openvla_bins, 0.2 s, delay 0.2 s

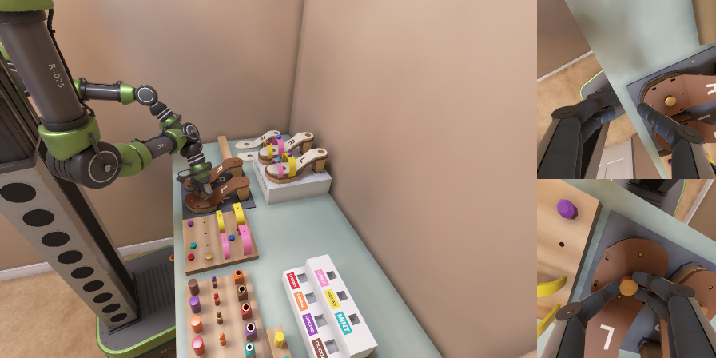R -251 58 964, -9 74 66, -72 -51 47, 15, tips 0 -16 145, 12 16 146, -12 16 146. L -381 -116 1045, -5 77 64, 97 19 -15, 27, tips 0 23 145, 12 -22 146, -12 -22 146. Base. Camera 1539, 5 -76 -64

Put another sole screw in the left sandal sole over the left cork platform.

128 130 129 128 128 128 0 128 128 128 128 128 128 128 128 128 128 128 128 128 128 128 55 128 128 128 128 128 128 128 128 128 128 128 128
